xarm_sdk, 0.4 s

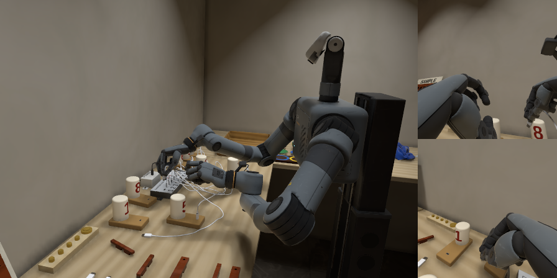R 620 -42 155, 18 52 -84, 98 -1 21, 0, tips 17 43 123, 24 51 125, 6 58 125, -14 42 56. L 510 57 186, 80 -37 -47, -59 -42 -69, 9, tips 17 -28 107, 26 -64 109, 6 -44 74, -13 -40 66. Base. Camera 357 1090 607, 8 -96 -26, -100 -9 3
right.set_servo_cartesian([620.4, -42.0, 154.9, 165.9, -30.3, 96.7])
right.set_gripper_position(0)
right.move_thumb(16.9, 43.3, 122.9)
right.move_index(23.9, 51.4, 124.7)
right.move_middle(5.6, 57.9, 125.1)
right.move_ring(-13.5, 42.4, 56.4)
left.set_servo_cartesian([509.8, 56.8, 186.1, -124.1, -33.7, -94.3])
left.set_gripper_position(84)
left.move_thumb(17.1, -28.1, 107.3)
left.move_index(25.5, -64.0, 108.9)
left.move_middle(5.6, -44.1, 74.5)
left.move_ring(-13.1, -40.2, 66.5)
base.move(0.0, 0.0, 0.0)

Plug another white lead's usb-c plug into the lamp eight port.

right.set_servo_cartesian([670.5, -61.2, 130.3, 168.4, -8.9, 107.7])
right.move_thumb(20.9, 71.3, 108.8)
right.move_index(22.2, 35.0, 117.0)
right.move_middle(5.6, 41.6, 116.9)
right.move_ring(-13.3, 41.6, 56.8)
left.set_servo_cartesian([504.2, 76.2, 184.2, -124.1, -33.8, -94.3])
left.set_gripper_position(86)
left.move_index(25.8, -63.9, 108.9)
left.move_middle(5.6, -44.3, 74.0)
left.move_ring(-13.3, -40.2, 66.6)
